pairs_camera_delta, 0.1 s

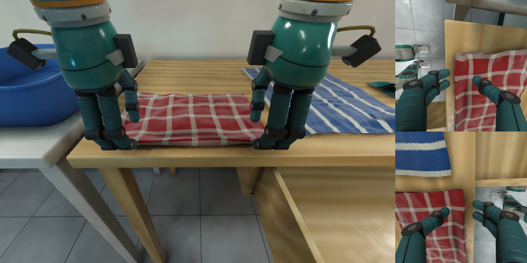R 102 -8 255, -1 69 72, 1 72 -69, 42, tips 0 -30 145, 12 29 147, -12 29 147. L -112 -7 259, 0 69 73, -1 -73 69, 42, tips 0 30 146, 12 -29 147, -12 -29 147. Base. Head 0 38. Camera 972, 0 -79 -61

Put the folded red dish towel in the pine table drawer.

R: position x=+0 y=+3 z=-5 rotation rx=-3.8 ry=+0.3 rz=-0.4 grip=+1 thumb thumb_x=+0 thumb_y=-1 thumb_z=+0 index index_x=+0 index_y=+1 index_z=+0 middle middle_x=+0 middle_y=-1 middle_z=+0 | L: position x=+0 y=+3 z=-5 rotation rx=-3.7 ry=+0.0 rz=+0.0 grip=+1 thumb thumb_x=+0 thumb_y=-1 thumb_z=+0 index index_x=+0 index_y=-1 index_z=+0 middle middle_x=+0 middle_y=+0 middle_z=+0 | base forward=+0 left=+0 turn_left=+0.0
